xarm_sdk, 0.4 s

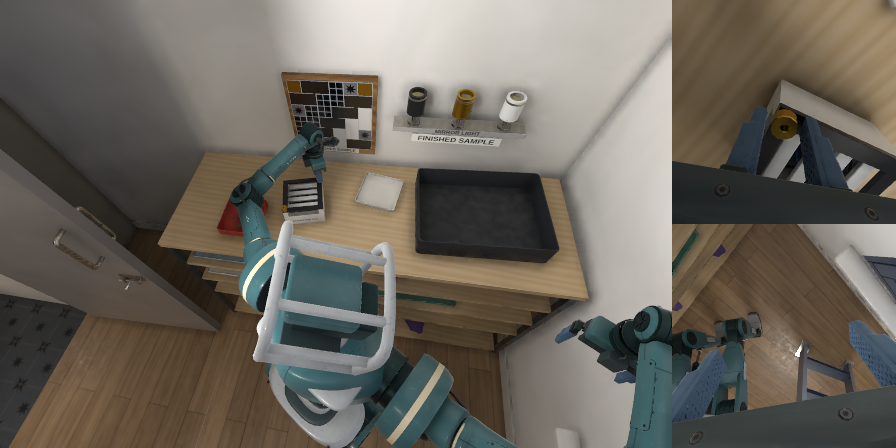R 362 -441 283, 0 0 -100, 0 -100 0, 110. L 473 487 105, -1 1 -100, -51 -86 0, 31. Base. Camera -67 -175 1055, 37 41 -84, 66 -75 -7
right.set_servo_cartesian([361.7, -441.3, 282.9, 180.0, 0.0, -0.1])
right.set_gripper_position(850)
left.set_servo_cartesian([473.4, 486.7, 105.4, -179.9, 0.4, -30.9])
left.set_gripper_position(240)
base.move(0.0, 0.0, 0.0)

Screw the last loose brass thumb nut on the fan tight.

right.set_servo_cartesian([361.4, -441.2, 283.1, 180.0, 0.0, -0.1])
left.set_servo_cartesian([473.3, 486.5, 105.7, -179.9, 0.4, -25.5])
left.set_gripper_position(3)
base.move(-0.1, 0.2, 0.0)
